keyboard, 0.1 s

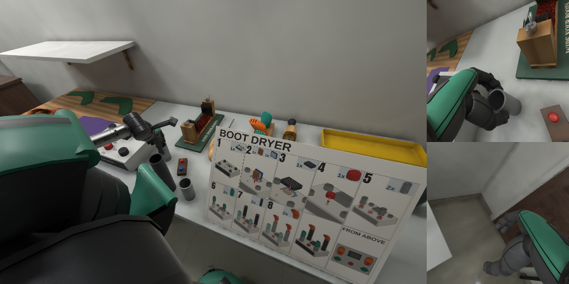R 550 300 -105, -1 100 0, 99 1 16, 68, tips 15 5 124, 23 88 126, 6 88 125, -10 40 66, -21 39 60. L -260 467 483, 1 100 -1, 26 -1 -97, 36, tips 15 -21 124, 24 -72 125, 6 -72 125, -10 -40 64, -21 -39 57. Base. Head 46 38. Camera 535, -6 68 73, 100 9 0

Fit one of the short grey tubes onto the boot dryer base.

L> r6 x15 thumb -1 -2 0 index -1 2 0 middle 0 2 0 ring 0 0 -1 little 0 0 -1
